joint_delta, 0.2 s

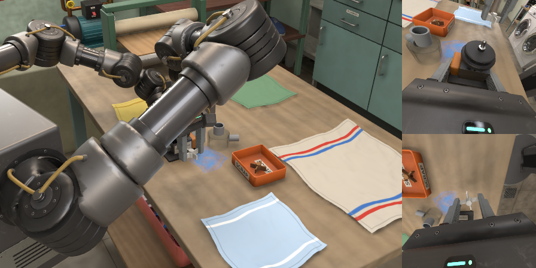R joints 122 13 -117 107 -63 24 -82, 488 -108 88, 0 0 -100, -99 10 0, 41. L joints 87 24 -111 75 -14 50 -117, 568 7 24, -28 -87 -41, -95 31 0, 72. Torso joints 641. Camera -176 -752 736, 62 57 -54, 68 -73 1

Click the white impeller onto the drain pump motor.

R524436484407513562378490 L504497496502495493500490
